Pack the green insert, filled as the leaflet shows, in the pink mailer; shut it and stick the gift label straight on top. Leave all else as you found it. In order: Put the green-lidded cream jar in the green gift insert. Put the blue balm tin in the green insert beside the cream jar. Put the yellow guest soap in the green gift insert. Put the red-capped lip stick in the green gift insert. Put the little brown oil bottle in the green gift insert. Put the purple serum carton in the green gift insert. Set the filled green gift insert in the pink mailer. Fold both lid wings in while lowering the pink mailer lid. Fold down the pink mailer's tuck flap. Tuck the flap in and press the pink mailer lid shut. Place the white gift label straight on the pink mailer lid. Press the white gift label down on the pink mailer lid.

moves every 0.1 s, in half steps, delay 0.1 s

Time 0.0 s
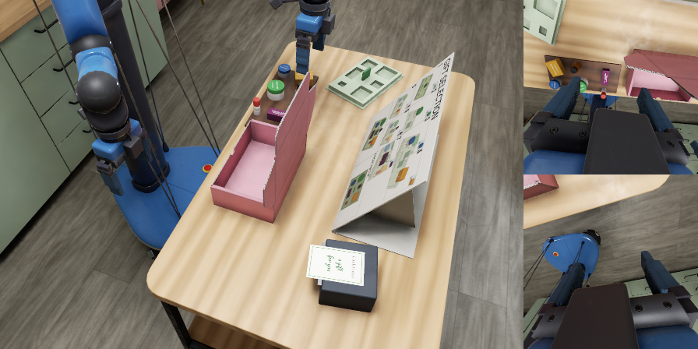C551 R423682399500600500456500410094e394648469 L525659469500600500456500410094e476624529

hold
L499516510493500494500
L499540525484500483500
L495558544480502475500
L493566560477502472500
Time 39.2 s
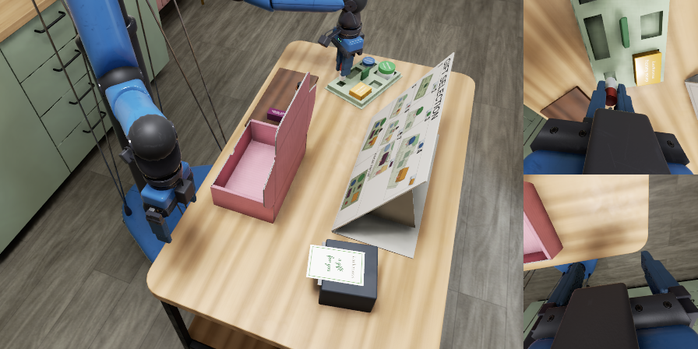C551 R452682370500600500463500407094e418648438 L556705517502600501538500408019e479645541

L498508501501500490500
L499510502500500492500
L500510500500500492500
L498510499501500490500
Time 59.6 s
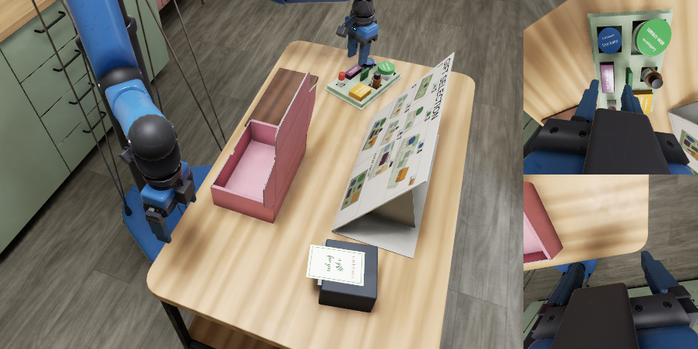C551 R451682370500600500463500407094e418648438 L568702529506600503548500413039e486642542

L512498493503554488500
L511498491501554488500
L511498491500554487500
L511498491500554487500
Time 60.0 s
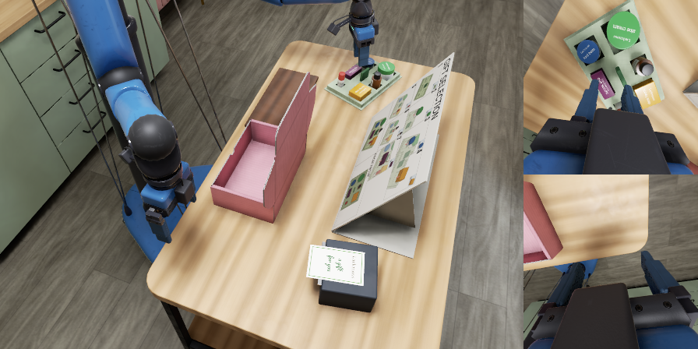C551 R452682370500600500463500407094e418648438 L571702527516599501509500400039e483644543

L511498491500554487500
L511500491497554489500
L510500488495554490500
L508500488495554490500
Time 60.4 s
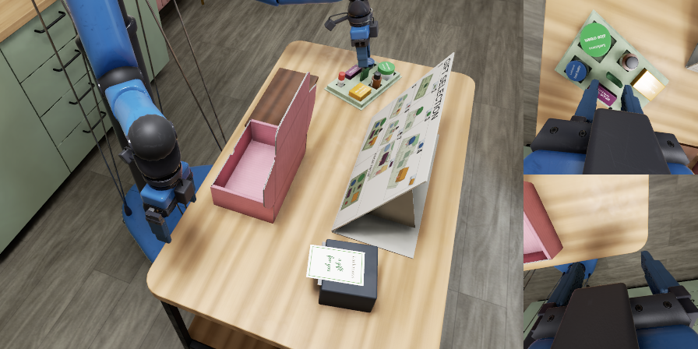C551 R452682370500600500463500407094e418648438 L573702525523597492467500405039e481644544

L507500490495552490500
L507506492495544490500
L504510493495532494500
L501508496497516497500
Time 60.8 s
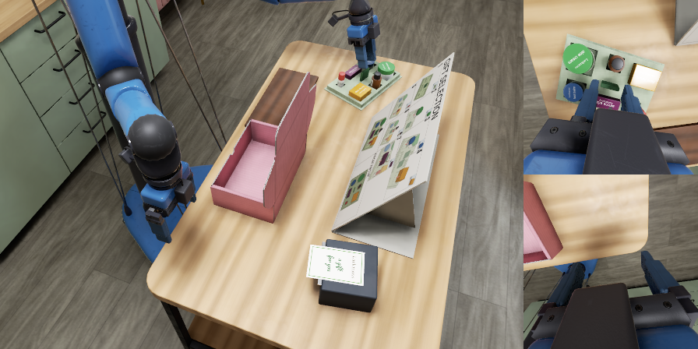C551 R452682370500600500463500407094e418648438 L575702522525594479434500425039e481644545

hold
L500500500500500500500
hold
L500500500500500500508
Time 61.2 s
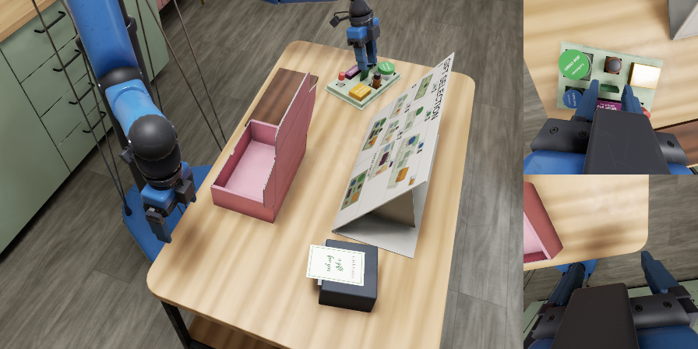C551 R452682370500600500463500407094e418648438 L576703522524594475429500430039e482644546

hold
hold
hold
L498502499
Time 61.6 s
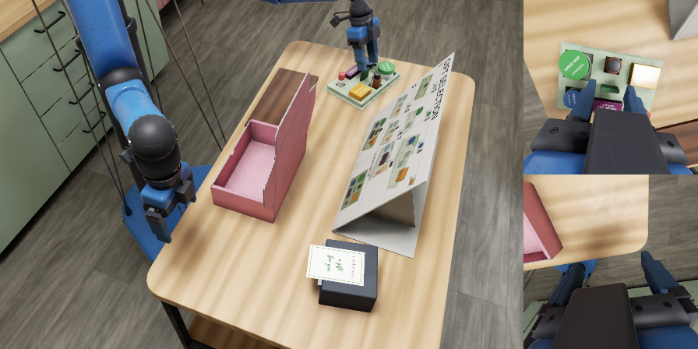C551 R452682370500600500463500407094e418648438 L576703522524594475429500430047e482644546

L498516499
L498528499500498500500
L500532500
L500532500
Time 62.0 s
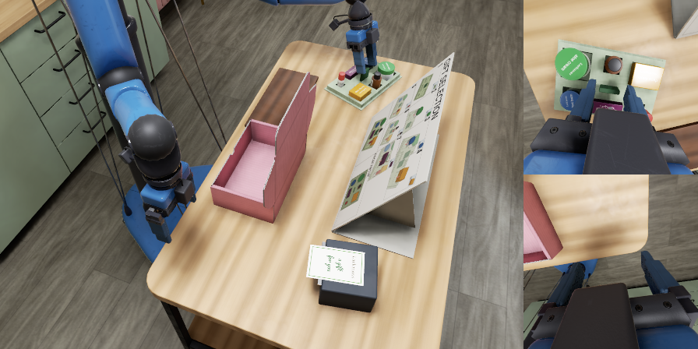C551 R452682370500600500463500407094e418648438 L575707522524594476429500429047e482644545

L499528502
L499524502
L500512500
hold
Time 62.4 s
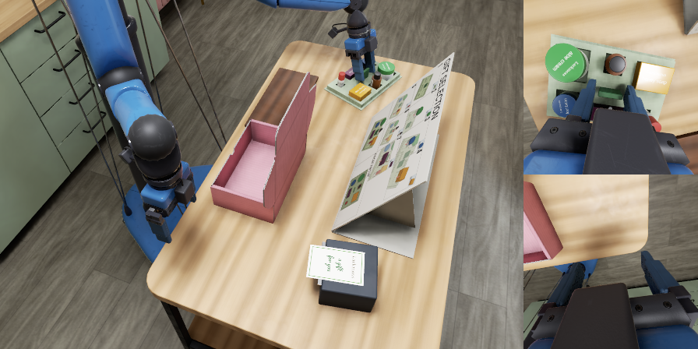C551 R452682370500600500463500407094e418648438 L575713522524594476430500429047e483644545

hold
hold
L500500500502500501460
L500500500500500500460
L500500500500500500460
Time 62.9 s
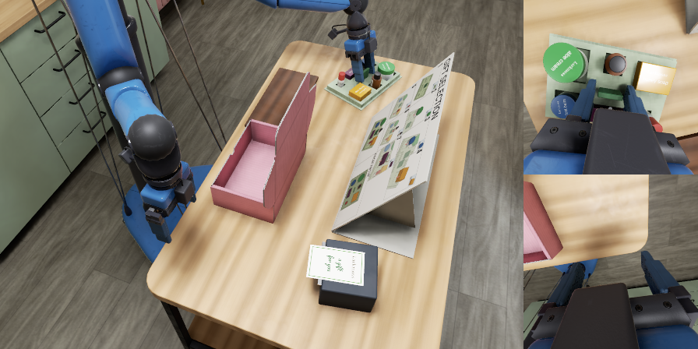C551 R452682370500600500463500407094e418648438 L575714522524594476430500429047e483644545

L499500502500500500460
L500500500500500500490
L500500500500500500490
L500496500500500500490
L500482500
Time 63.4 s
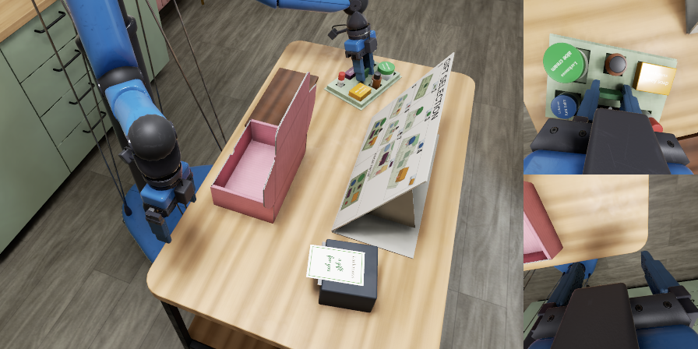C551 R452682370500600500463500407094e418648438 L575714522524594476430500429035e483644545

L500464500
L500450500
L498444499
L498450499
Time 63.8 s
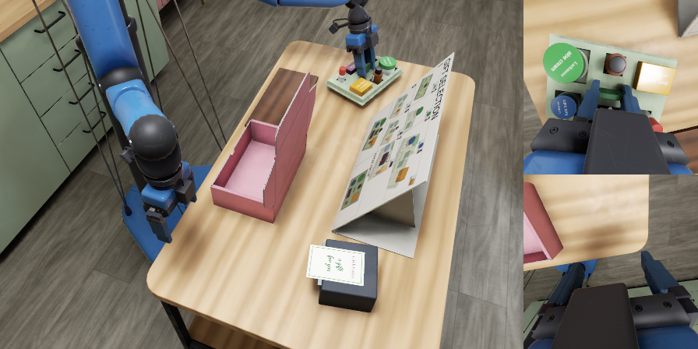C551 R452682370500600500463500407094e418648438 L575708522524594476430500429035e482644545

L500464500
L500480500
hold
hold
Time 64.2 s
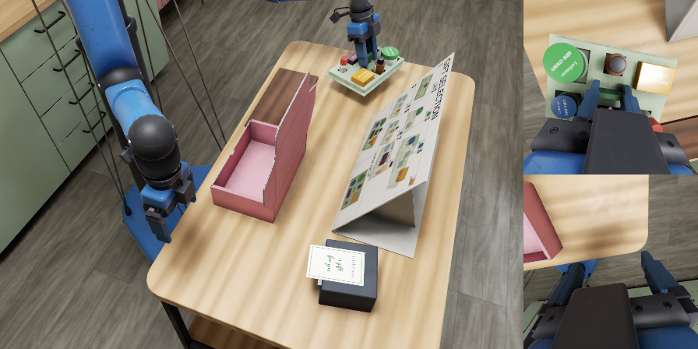C551 R452682370500600500463500407094e418648438 L575700522524594476430500429035e482644545

hold
hold
B497495500
B492486500
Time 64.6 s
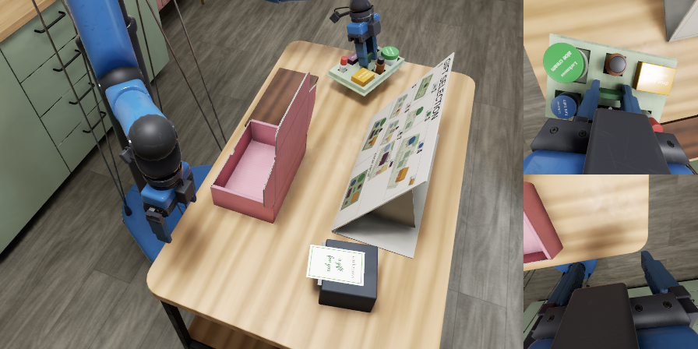C551 R452682370500600500463500407094e418648438 L575700522524594476430500429035e482644545

B487477500
B483471500
B480466499
B478463499
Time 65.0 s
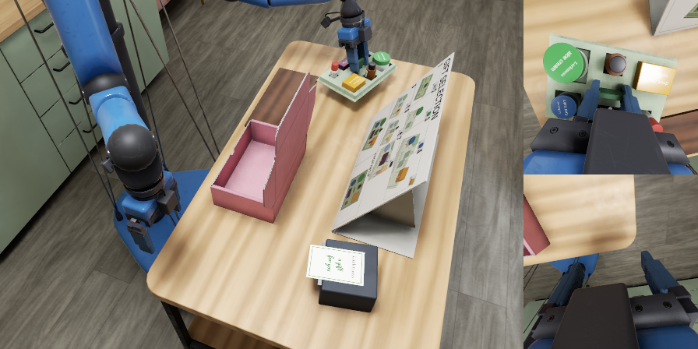C551 R442682363500600500463500407094e410648432 L566700514524594476430500429035e474644539

L498496499 B478462500
B479464500
B481468500
B484474500
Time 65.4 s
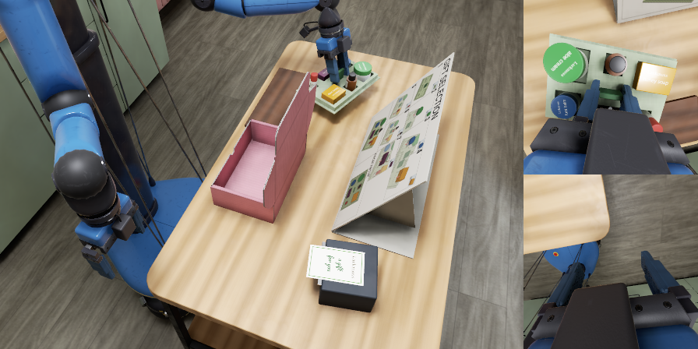C551 R426682351500600500463500407094e394648420 L550700502524594476429500429035e458644527

B489481500
B494489500
hold
hold
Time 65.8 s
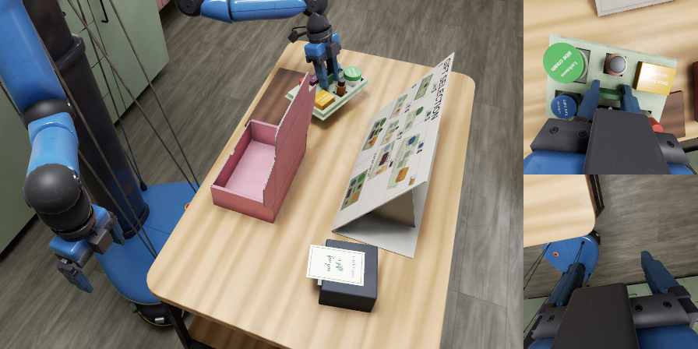C551 R419682345500600500463500407094e386648414 L543699497525594476430500429035e450644521

hold
hold
hold
hold
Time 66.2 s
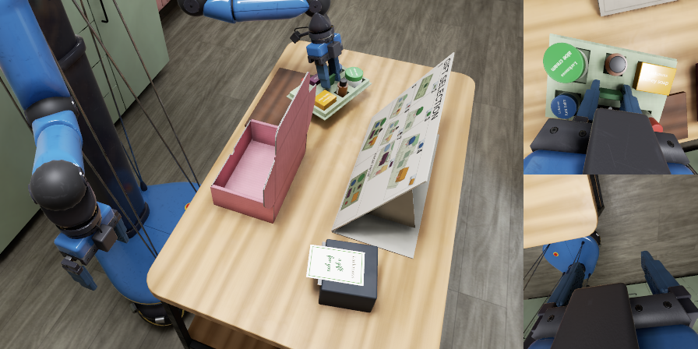C551 R421682346500600500463500407094e387648414 L545700498524594476430500429035e450644521

hold
hold
hold
hold
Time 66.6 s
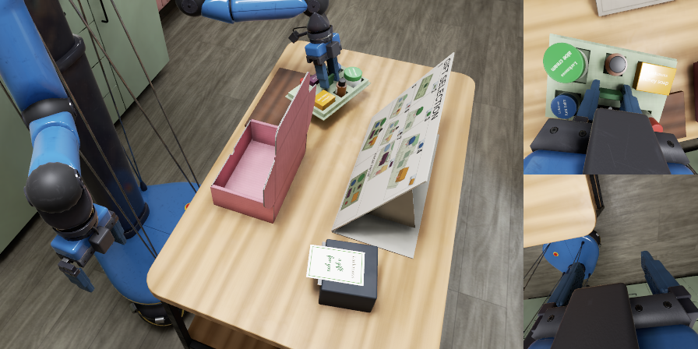C551 R420682346500600500463500407094e386648414 L544700497524594476430500429035e450644521

R514498502496496491460 L486472498
R530498505492490479460 L466446494500498500500
R543496508488486469460 L437446488500494500500
R555494510486482463500 L414458481500492500500
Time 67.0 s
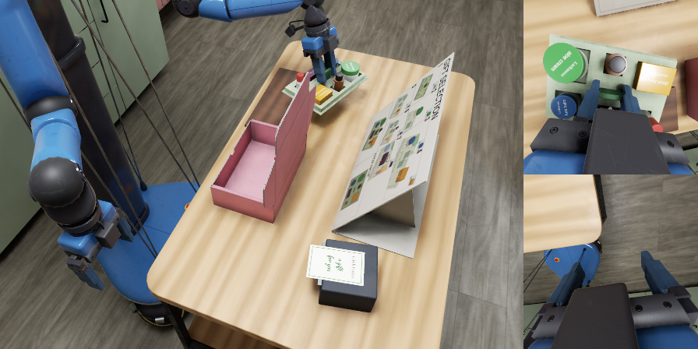C551 R425682347510599496467500406094e385649416 L540693497524594476431500428035e447645521

R565492513485478460460 L406468471498492499500
R570490516485476460460 L412474460498490499500
R575486520488474461473 L420478445500488500500
R579482523492470462500 L430478432500486500500
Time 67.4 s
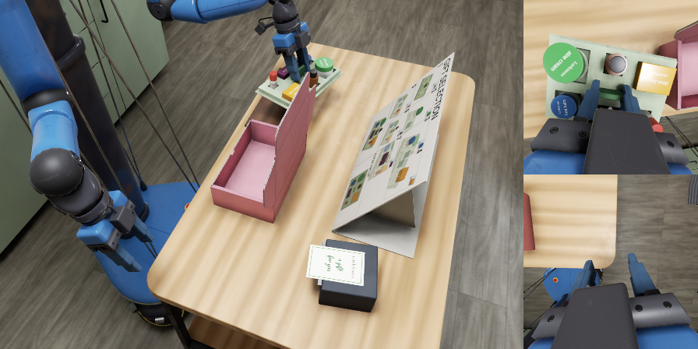C551 R440680350540591490483496402052e382649423 L520687489527594478436500423035e431649522

R578478527497464468500 L439480422500486500500
R576476533503460474500 L444482415498486499500
R573474536510456480500 L447484412498486499500
R568474537513454485500 L451488411498486499500
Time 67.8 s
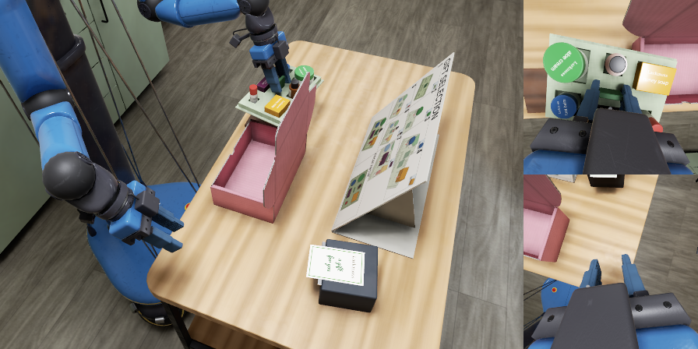C551 R457675356560580504510497401036e383649422 L506683472529594482446501416035e424649523

R568474539512454487500 L453494409498488501500
R567476540511456484500 L453498409499488502500
R567476542511456482500 L455502410500490500500
R565478542511456482500 L458506409498490499500
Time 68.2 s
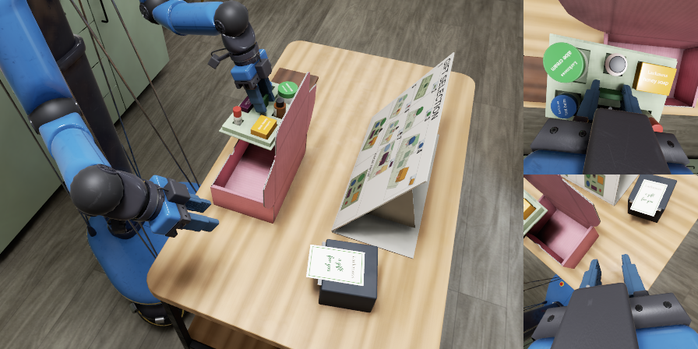C551 R472670365562572531543502410036e390648411 L496682452531594485455501411035e426649520

R562480539511458482500 L466510409498490499500
R554482535509464482500 L478514412498492499500
R542486527506474485500 L495516430498494499500
R528490519505482489500 L511514455500496500500
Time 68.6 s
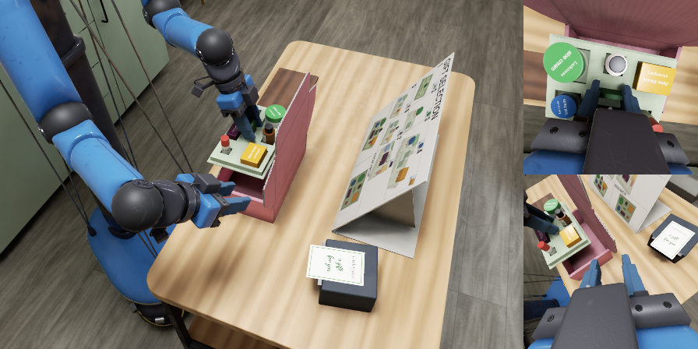C551 R485666373558561554567501426036e399644402 L490686433532594487461500408035e431647509

R514494510 L512508481
R505496506501498498500 L505500497
L499496502
R498498501
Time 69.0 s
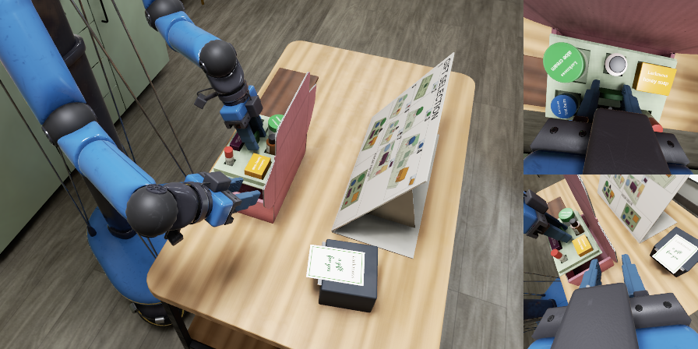C551 R488665375557557559572500430036e402643400 L492688428532594487462500407035e433646504

hold
hold
R499500498
hold
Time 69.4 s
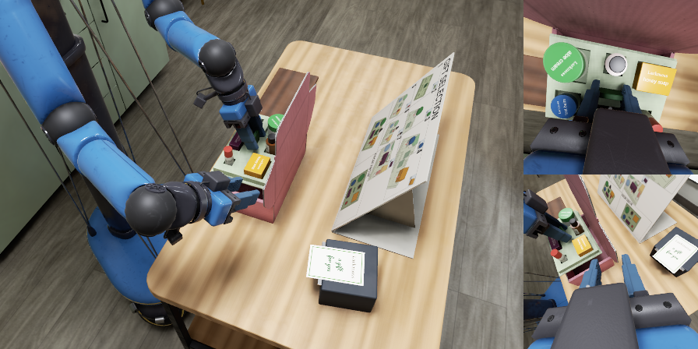C551 R488665375557557558571500430036e402643400 L491688428532594487462500407035e433646504

hold
hold
L507512496
L515528490500498500500
L513532491
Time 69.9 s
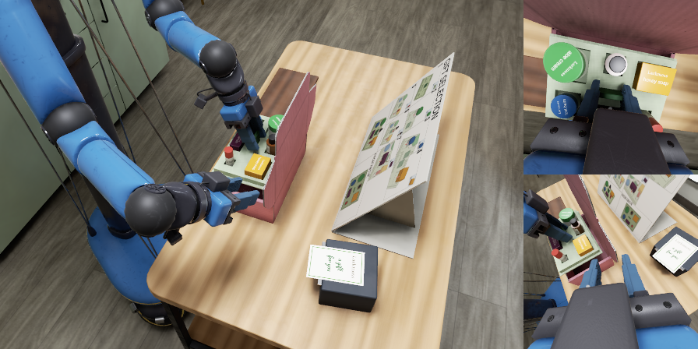C551 R488665375557558558571500430036e402643400 L492689428532594487462500407035e434646504

L506530495
L500532500
L498538501
R498498501 L498548501
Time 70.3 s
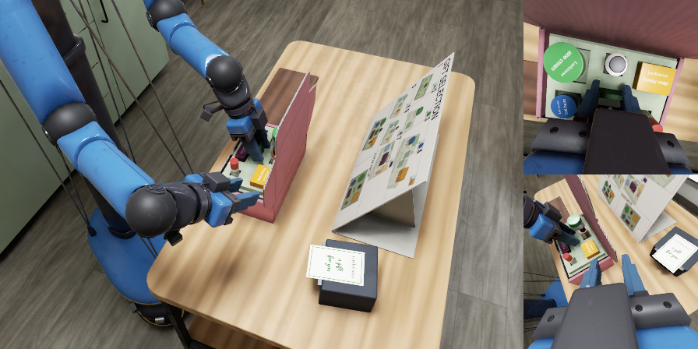C551 R488665375557558558571500430036e402643400 L494697427532594487463500407035e434646503

L498554501
L500548500
L501536498
L500524500
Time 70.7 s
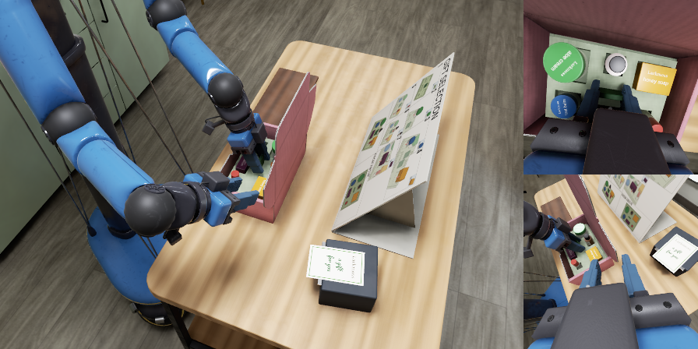C551 R487665375557558558571500430036e402643400 L494708427532594487463500407035e435645503

L499516502
hold
L500498500
hold
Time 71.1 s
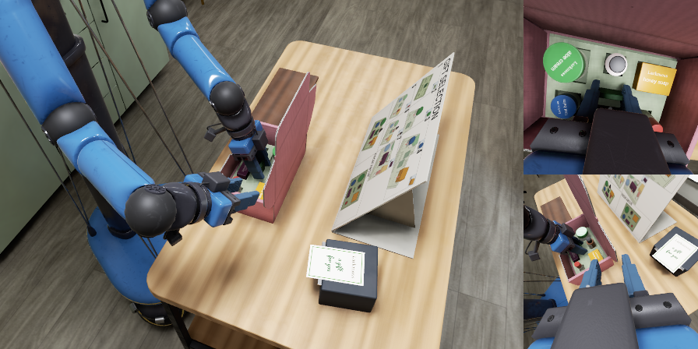C551 R488665375557558558571500430036e402643400 L494713427532594487463500407035e435645502

hold
L500500500500500500512
hold
hold
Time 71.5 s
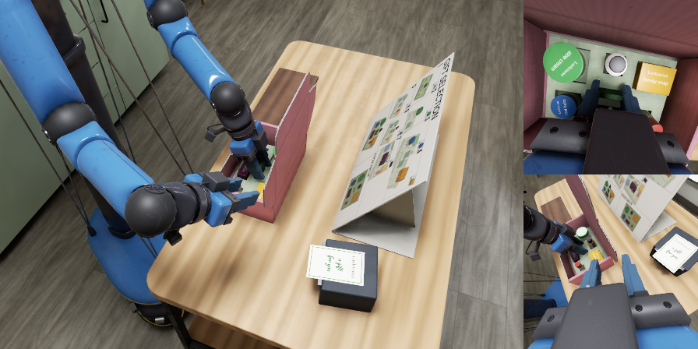C551 R488665375557558558571500430036e402643400 L495713426532594487463500407035e435645502

hold
hold
hold
R500500500 L499496502
R502502501 L499474502
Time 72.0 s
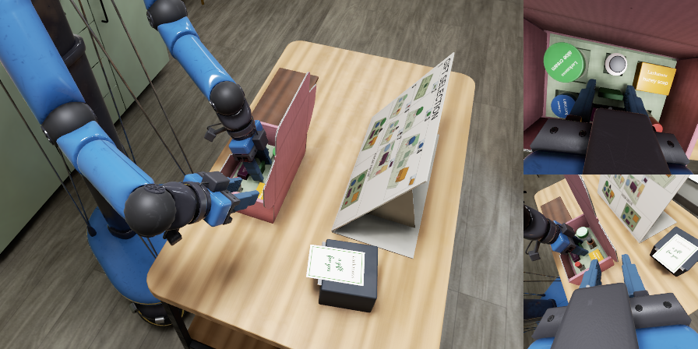C551 R487665375557558558571500430036e402643400 L494713426532594487463500407047e435645502

R503502503500498500500 L499448502
R505502506 L503426505498504499500
R505504506 L505412512496510499500
R505506506 L512412529492522498500
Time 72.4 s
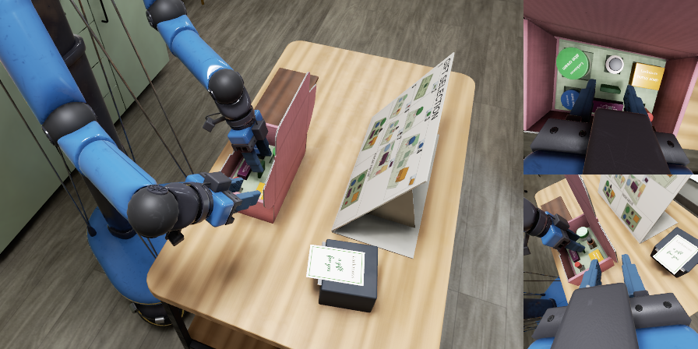C551 R488665375557557559572500431036e403643400 L495702427532594486462499408047e434646504

R505506506 L521424544487534496500
R506504508 L527442556483542495500
R506504508 L530456563481548494500
R507506506 L533460566478550491500
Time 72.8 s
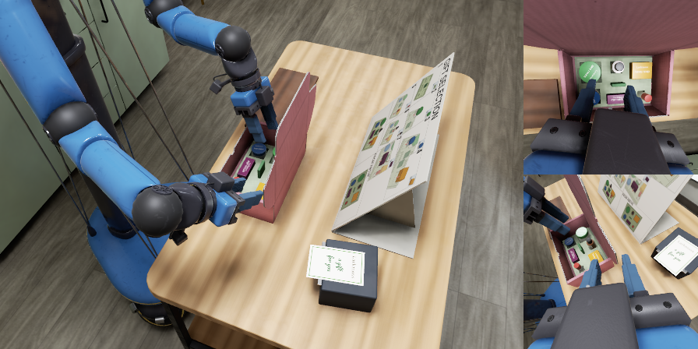C551 R489667376557557559572500431036e403643401 L498686436529591470441492419047e431648513

R505506506 L533458566476548489500
R505504504 L534456568476546489500
R505504504 L537454567474546488500
R505504506 L543460560475546486500
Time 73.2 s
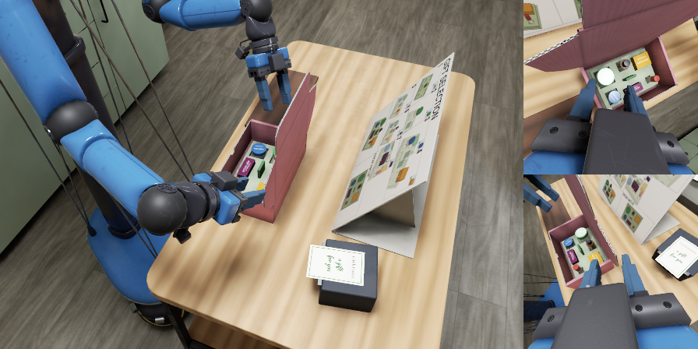C551 R491668378557558559572500431036e403643401 L506676450519581445416485448047e428649521

R503504505 L549468552475544484500
R503502503 L557476540475542480500
R503502503 L562486529475538478500
R503504503 L554498509479528479500
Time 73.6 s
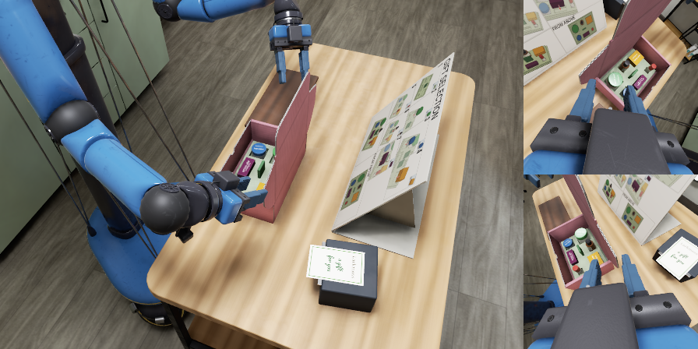C551 R491669379557558559572500431036e403643401 L516669462506567426402490483047e437648521

R503504503 L537508494486520483500
L517508492494510492500
hold
L500498500
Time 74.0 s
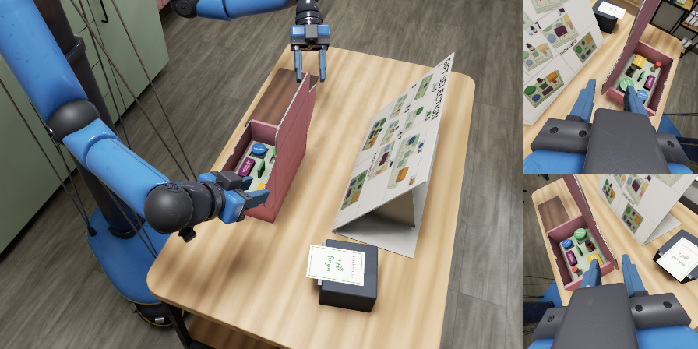C551 R492670379557558559572500431036e403643402 L525670463500557418400500500047e446646521

hold
hold
L500500500
hold
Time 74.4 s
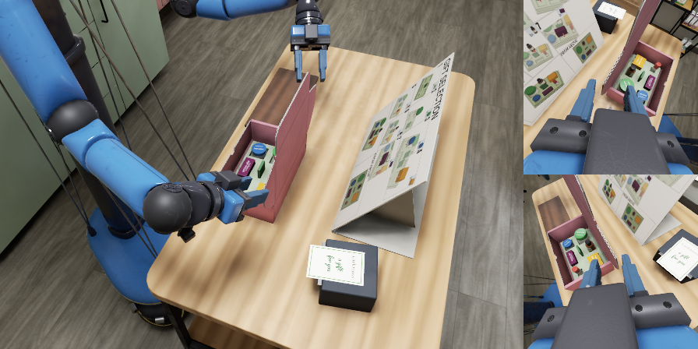C551 R492670379557557559572500431036e403643402 L525669463501557418400500499047e446646521

R501498502
hold
hold
hold
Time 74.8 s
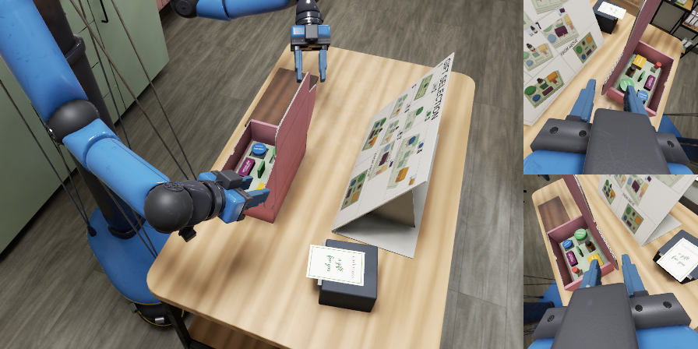C551 R492669379557558559572500431036e404643402 L525670462501557418400500499047e446646521

R511514514 L501512482500502500489
R523526528 L504526466
R526528531 L503528461
R522524525 L501524467
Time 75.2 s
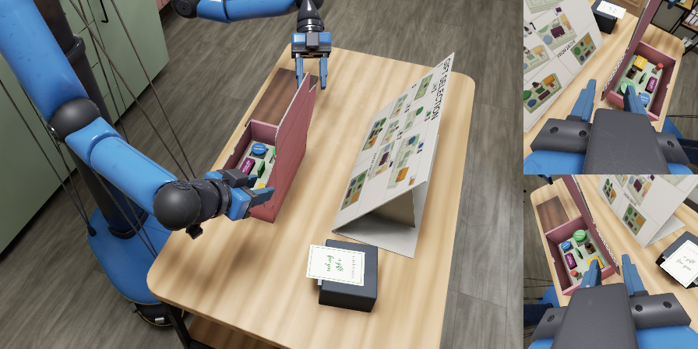C551 R496673383557557559572500431036e404643403 L526673458500557418400500500039e447645520

R513514514 L499514481
hold
hold
hold
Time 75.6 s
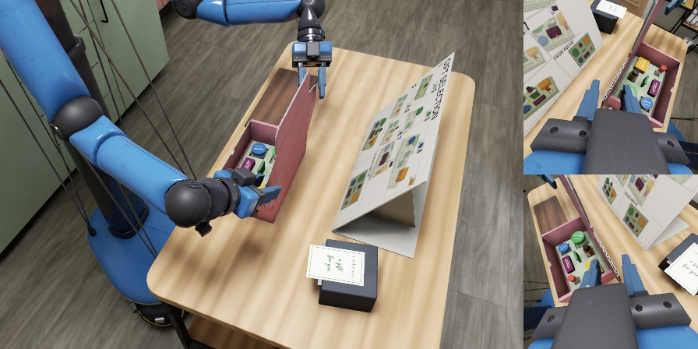C551 R498676386557558559572500431036e405644404 L526676454500557418400500500036e448645519

hold
hold
R498500501497508503480 L496500499504494499480
R493498504493516508500 L491498502510486501500
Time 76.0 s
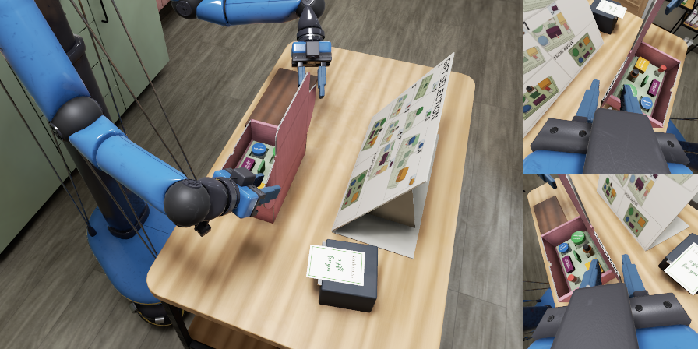C551 R498676386557558558572500430036e405644404 L526676454500558418400500499036e448645519

R487498509488522511500 L485496502516478501500
R484498512487526515500 L482496503520472502500
R485496514487528517500 L481498501520472504500
R491496518489528518500 L481496494519472506500
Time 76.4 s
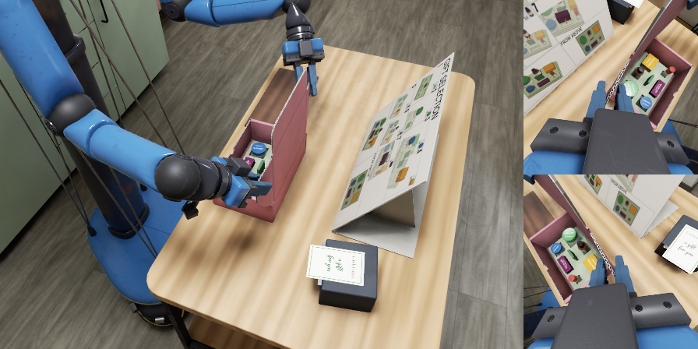C551 R495676387560568542558500418017e399646410 L523675455514568428402500481017e440647519

R494496519491528518500 L480498490519472506500
R494498519493528517500 L484498491517472507500
R495498517494530515500 L486496492515470506500
R496496515494532515500 L488496492515468506500
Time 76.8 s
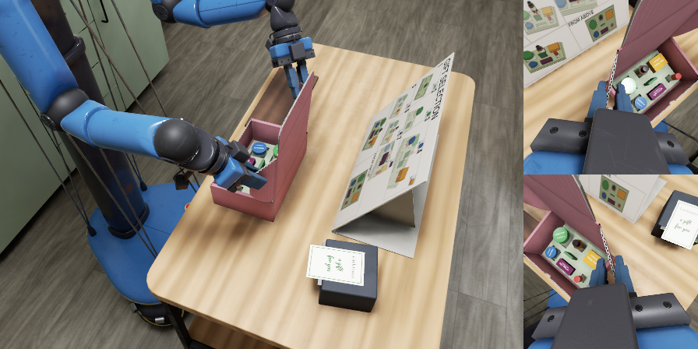C551 R493675390557579524538500407016e394648416 L519675454524579443408500460017e434648519

R496496513496532513500 L488496492512466508500
R498496514499532512500 L490498493510466507500
R500496515499534512500 L490498493510468507500
R500498513499534512500 L490498491510468509500
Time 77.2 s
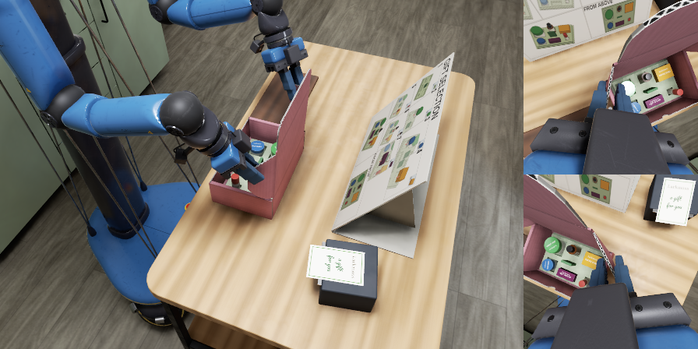C551 R492675392552585507514500401016e392648419 L517675453533585459422500438017e433648518

R500498513500534513500 L493498490507466510500
R502496513500534513500 L493498490507466510500
R502496513500534513500 L493498490509468511500
R502496513502532513500 L493498490507468510500
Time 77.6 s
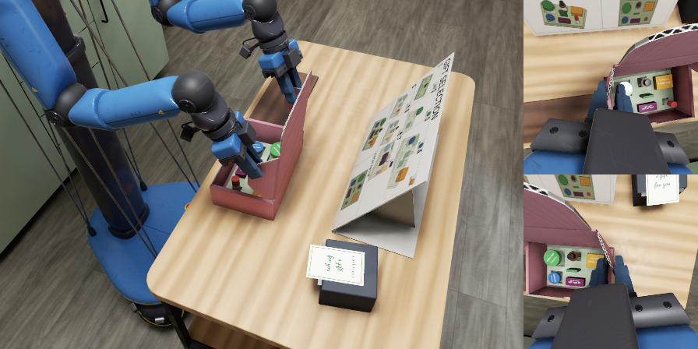C551 R493675395544590494487500401016e394648421 L516675451535590473440500420017e435648515

R503498511504530514500 L493496490505468510500
R504498509503528511500 L494498492505472510500
R502498507502522507500 L496498493504478509500
R500498506503514505500 L496498493502486507500
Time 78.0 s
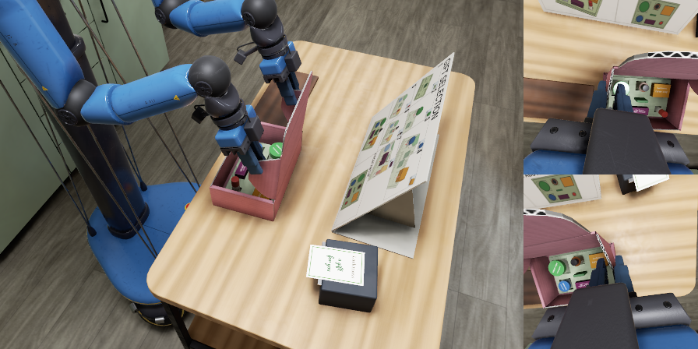C551 R493674397534593487465500406016e399647420 L514674450534593485460500409017e438646510

R501498504501508502500 L497498495501494502500
hold
L498498499
hold
R500500500501498502500 L498498499499500502500
